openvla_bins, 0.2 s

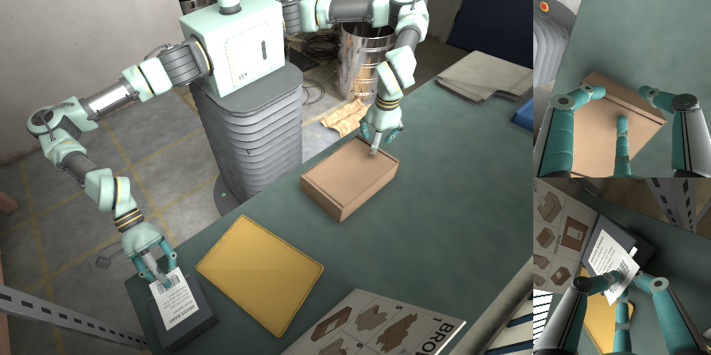R -238 244 659, 47 87 11, -29 4 96, 2, tips 0 -11 147, 7 5 145, -6 4 145. L 334 -111 850, 14 55 82, 98 -18 -4, 55, tips 0 35 146, 31 -18 146, -31 -18 146. Base. Camera 1503, -10 -61 -78

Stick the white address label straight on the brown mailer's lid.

125 121 122 128 128 128 0 128 128 128 128 128 128 128 128 128 126 123 116 123 128 134 105 128 125 128 126 130 128 136 134 127 128 128 128
